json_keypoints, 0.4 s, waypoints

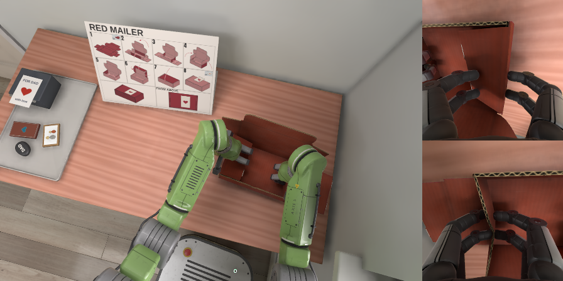R 538 -129 23, 1 -5 -100, 1 100 -5, 0, tips 20 -7 139, 18 8 130, -18 8 130, -18 -8 130. L 554 70 53, 14 -28 -95, 5 96 -27, 43, tips 18 30 131, 18 -29 130, -18 -30 131, -18 30 131. Base. Camera 304 70 981, 28 9 -96, 34 -94 1
{"right": {"points": [537.7, -123.4, 142.4, 538.3, -139.4, 23.1, 538.5, -119.5, 22.1], "thumb": [19.6, -6.7, 139.0], "index": [18.4, 8.3, 130.3], "middle": [-18.4, 8.0, 130.1], "ring": [-18.4, -7.9, 130.3]}, "left": {"points": [536.9, 103.2, 167.3, 555.9, 100.1, 44.6, 552.5, 39.3, 62.0], "thumb": [18.2, 30.0, 130.6], "index": [18.4, -29.4, 130.1], "middle": [-18.4, -29.7, 131.1], "ring": [-18.4, 29.9, 130.8]}, "base": [0.0, 0.0, 0.000]}

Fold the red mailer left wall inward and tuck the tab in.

{"right": {"points": [537.8, -123.3, 140.1, 538.2, -138.7, 20.7, 538.3, -118.7, 19.8], "thumb": [19.8, 1.9, 134.2], "index": [18.4, -0.4, 126.3], "middle": [-18.4, -1.0, 125.5], "ring": [-18.4, 1.3, 125.2]}, "left": {"points": [511.0, 87.6, 155.8, 561.6, 102.7, 43.7, 558.0, 40.9, 51.0], "thumb": [18.1, 29.4, 130.5], "index": [18.4, -29.2, 131.1], "middle": [-18.4, -29.7, 130.1], "ring": [-18.4, 30.1, 130.9]}}
